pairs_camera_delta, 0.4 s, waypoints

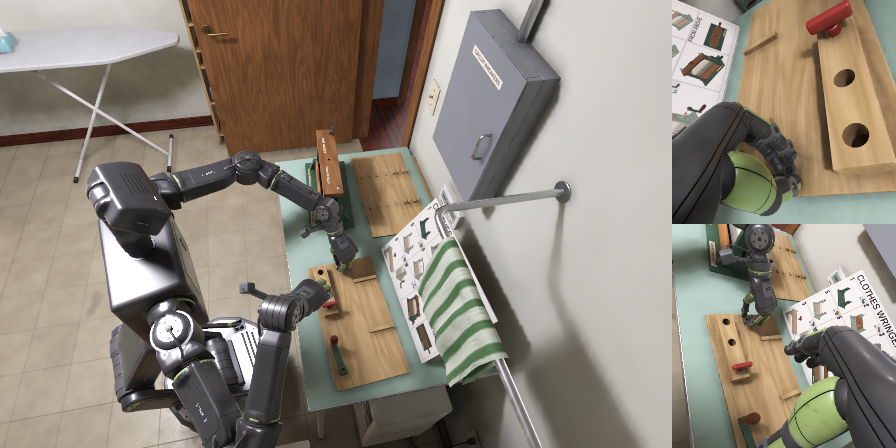R -76 209 980, -2 58 82, 50 -70 51, 96, tips 15 -12 123, 21 106 124, 4 106 125, -13 107 122, -28 104 102. L 15 144 1359, -3 58 81, -59 -67 45, 6, tips 16 -35 124, 24 -58 126, 6 -56 125, -9 -40 59, -21 -40 54. Base. Camera 1212, 3 -58 -81

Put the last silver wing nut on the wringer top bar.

R: position x=+0 y=+0 z=+0 rotation rx=-0.1 ry=+0.1 rz=-0.1 | L: position x=+1 y=-33 z=-37 rotation rx=-0.4 ry=-0.9 rz=-1.5 grip=-6 thumb thumb_x=+0 thumb_y=-16 thumb_z=-5 index index_x=-2 index_y=+10 index_z=-4 middle middle_x=-1 middle_y=+7 middle_z=-4 ring ring_x=+0 ring_y=-1 ring_z=-3 little little_x=+0 little_y=-1 little_z=-3 | base forward=+0 left=+0 turn_left=+0.0
